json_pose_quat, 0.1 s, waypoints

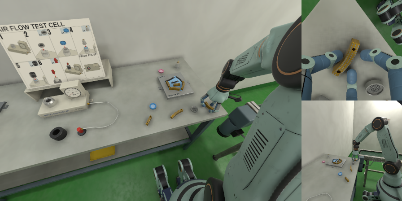R 336 -221 837, -1 1 -100, -33 94 1, 33, tips 0 -25 146, 21 12 147, -21 12 146. Base. Head -14 52. Camera 62 192 1364, 60 -15 -79, -24 -97 0
{"arm": {"position": [0.336, -0.221, 0.837], "rotation": [0.002, 0.166, -0.986, -0.004], "gripper": 0.033, "thumb": [0.000, -0.025, 0.146], "index": [0.021, 0.012, 0.147], "middle": [-0.021, 0.012, 0.146]}, "base": [0.000, 0.000, 0.000], "head": [-0.244, 0.908]}

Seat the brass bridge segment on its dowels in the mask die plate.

{"arm": {"position": [0.337, -0.221, 0.836], "gripper": 0.030, "index": [0.018, 0.010, 0.146], "middle": [-0.019, 0.011, 0.145]}, "base": [0.000, -0.001, 0.000], "head": [-0.246, 0.906]}
